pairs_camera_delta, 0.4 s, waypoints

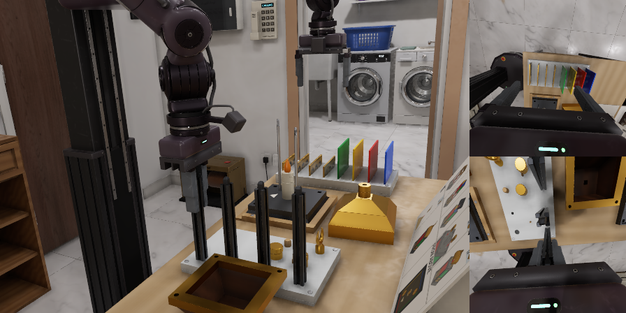R -64 76 701, 6 95 29, -48 29 -83, 16. L 229 -195 1093, 6 95 29, 88 9 -47, 110. Base. Camera 376, -6 -95 -29

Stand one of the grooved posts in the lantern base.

R: position x=+4 y=-56 z=+0 grip=-15 | L: position x=+0 y=+0 z=+0 | base forward=+0 left=+0 turn_left=+0.0
